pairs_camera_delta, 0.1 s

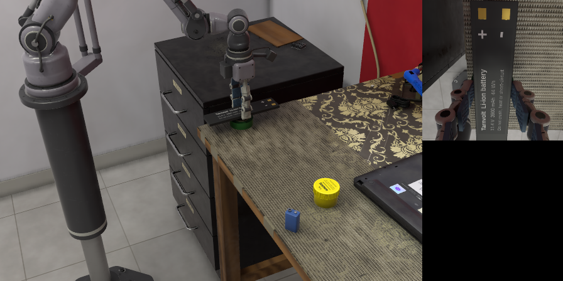R 78 -87 1440, 6 82 57, 38 51 -78, 47. Camera 796, -6 -82 -56

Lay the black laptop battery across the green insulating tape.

position x=+0 y=+5 z=+3 rotation rx=+0.1 ry=+0.0 rz=+0.0 grip=-10
